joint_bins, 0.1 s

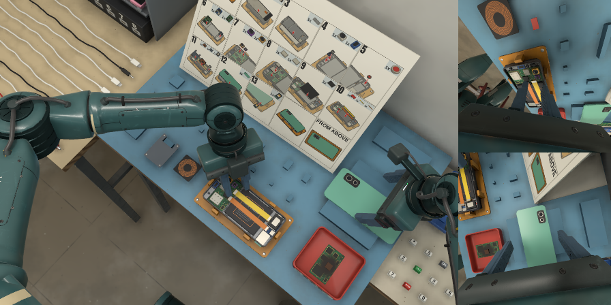R joints 74 17 -75 57 -92 78 -54, 592 -58 75, 1 34 -94, 100 0 1, 90. L joints 69 45 -80 92 98 -81 104, 447 166 53, -21 -33 -92, 87 -49 -3, 26. Torso joints 377. Base. Camera 260 39 861, 27 21 -94, 63 -78 1

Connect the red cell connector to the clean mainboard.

128 128 128 128 128 128 128 210 129 126 128 120 130 120 108 61 128 128 128 128
